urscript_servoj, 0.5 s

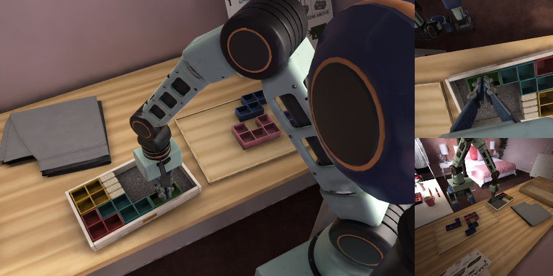R joints -29 34 3 112 -3 34 28, 416 234 39, 0 0 -100, -11 99 0, 2. Torso joints 295. Camera -118 366 876, 59 -29 -76, -45 -89 -2
servoj([-0.5006, 0.5894, 0.0538, 1.9626, -0.0526, 0.5907, 0.4816])
rq_move(252)
set_torso([0.295])

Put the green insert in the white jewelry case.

servoj([-0.5004, 0.5929, 0.0538, 1.9629, -0.0525, 0.5870, 0.4812])
rq_move(211)
